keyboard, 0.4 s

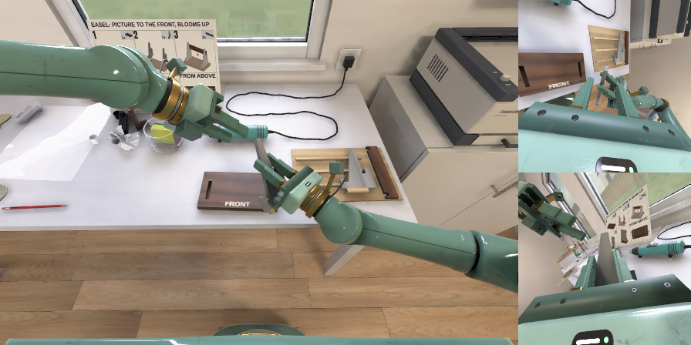R 13 406 322, -74 -10 66, 60 34 73, 31. L -51 333 338, 68 71 18, 73 -62 -29, 40. Base. Head 0 54. Camera 583, 0 81 59, 100 0 0

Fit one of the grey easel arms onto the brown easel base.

R> a2 r2 s1 i1 q1 j1 x10 L> d3 f2 w1
